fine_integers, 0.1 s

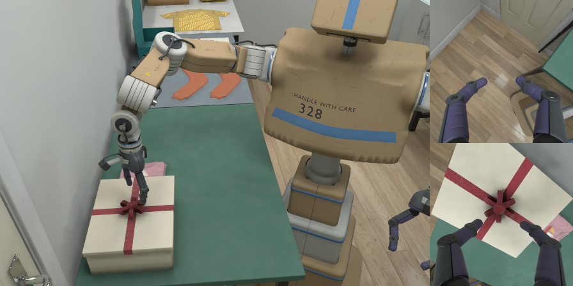R 478 -449 966, 5 -2 -100, -51 -86 0, 68, tips 0 -43 146, 0 42 146. L 446 239 1010, 48 -16 -86, -35 -94 -1, 52, tips 0 34 146, 0 -34 146. Base. Camera 1069 62 1694, -73 -33 -60, -40 91 -1
47763,-44936,96638,30181,-8313,819,6832,0,-4260,14576,0,4232,14624,44560,23934,100956,29120,-5253,7898,5190,0,3449,14599,0,-3401,14647,0,0,0

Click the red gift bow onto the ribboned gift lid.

44367,-44234,97612,30301,-7642,1938,6848,0,-4342,14536,0,4271,14639,44422,23836,101039,29131,-5253,7895,5218,0,3472,14608,0,-3433,14682,2,1,5
